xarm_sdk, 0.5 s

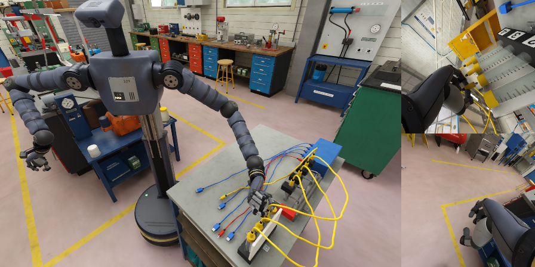R 291 -481 122, 11 3 -99, -4 -100 -4, 17, tips 17 25 106, 17 69 108, 6 43 74, -10 40 66, -21 40 59. L 532 614 186, 83 56 -9, -56 83 -5, 0, tips 17 -38 105, 18 -59 106, 6 -45 63, -10 -43 56, -22 -42 51. Base. Camera 901 412 807, -81 -7 -59, -6 100 -4
right.set_servo_cartesian([291.2, -480.9, 121.5, -177.8, -6.2, -2.6])
right.set_gripper_position(148)
right.move_thumb(17.1, 24.7, 106.2)
right.move_index(17.0, 69.2, 108.0)
right.move_middle(6.1, 43.5, 74.2)
right.move_ring(-9.6, 40.0, 65.9)
right.move_little(-21.4, 39.5, 59.2)
left.set_servo_cartesian([532.1, 614.1, 186.2, -152.0, 84.0, -117.8])
left.set_gripper_position(0)
left.move_thumb(17.0, -37.6, 104.7)
left.move_index(18.5, -58.6, 106.2)
left.move_middle(6.4, -45.1, 62.8)
left.move_ring(-10.1, -42.7, 55.7)
left.move_little(-22.0, -42.2, 50.9)
base.move(0.0, 0.0, 0.0)

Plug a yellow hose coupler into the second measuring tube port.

right.set_servo_cartesian([291.2, -481.2, 121.4, -177.8, -6.2, -2.6])
right.move_thumb(17.0, 24.5, 106.3)
right.move_index(17.1, 69.6, 107.8)
right.move_middle(6.2, 43.6, 74.2)
right.move_ring(-9.6, 40.0, 65.8)
right.move_little(-21.2, 39.5, 59.0)
left.set_servo_cartesian([531.3, 615.7, 173.1, -147.3, 83.7, -113.2])
left.move_thumb(22.6, -66.0, 81.0)
left.move_index(25.9, -29.2, 82.4)
left.move_middle(6.4, -44.8, 63.2)
left.move_ring(-10.6, -42.1, 55.8)
left.move_little(-21.6, -42.2, 51.1)
base.move(-0.2, 0.0, 0.0)
